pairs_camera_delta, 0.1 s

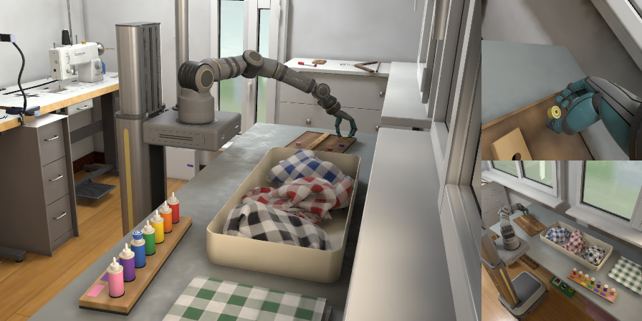R 434 -107 2064, 3 95 31, 100 -2 -4, 29, tips 12 18 104, 20 60 105, 5 60 105. Base. Camera 580, 2 -95 -32

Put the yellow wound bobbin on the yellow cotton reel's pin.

position x=+0 y=+4 z=+1 grip=+1 thumb thumb_x=+0 thumb_y=-1 thumb_z=+0 index index_x=+0 index_y=-1 index_z=+0 middle middle_x=+0 middle_y=+0 middle_z=+0 | base forward=+0 left=+0 turn_left=+0.0
